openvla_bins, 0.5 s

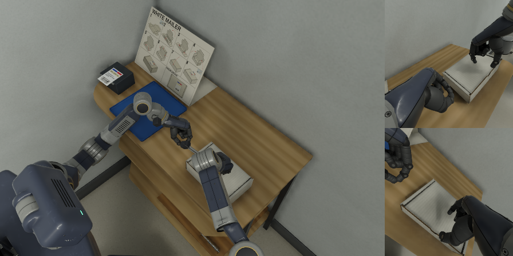R 79 165 1207, -11 65 76, 65 -53 55, 30, tips 15 15 125, 15 78 126, 6 44 74, -10 41 66, -21 39 60. L -32 65 1278, 18 86 48, -95 28 -15, 0, tips 16 -41 120, 17 -51 120, 6 -43 72, -10 -40 63, -21 -39 57. Base. Camera 2019, 0 -60 -80

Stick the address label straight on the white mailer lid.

153 119 121 134 69 86 82 128 128 128 128 128 128 128 128 128 128 128 128 128 128 128 58 74 145 160 129 91 26 125 150 137 124 106 138 128 128 129 128 128 130 128 128 130 128 128 128
